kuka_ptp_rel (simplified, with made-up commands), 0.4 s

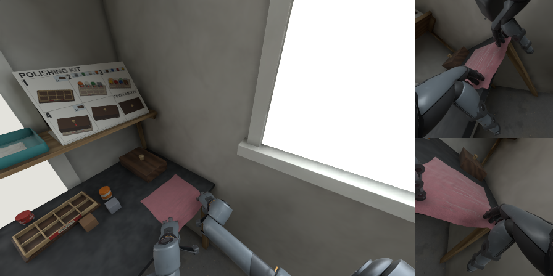R joints -1 17 -22 93 -11 -44 35, 566 -225 4, 18 -3 -98, 98 -3 18, 96, tips 17 -13 122, 29 106 123, 6 107 125, -18 107 121. L joints 38 25 -85 91 -7 -64 88, 494 -54 7, 14 1 -99, -97 21 -13, 96, tips 16 13 122, 29 -106 123, 6 -107 124, -18 -107 121. Torso joints 725. Base. Head -25 32. Camera 130 -38 722, 77 -36 -53, -42 -91 0

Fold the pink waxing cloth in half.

R: GRIP(88.0)
L: PTP_REL {A1 -0.18, A2 0.03, A3 -0.06, A4 0.40, A5 -0.18, A6 -0.36, A7 0.04}
L: GRIP(88.3)
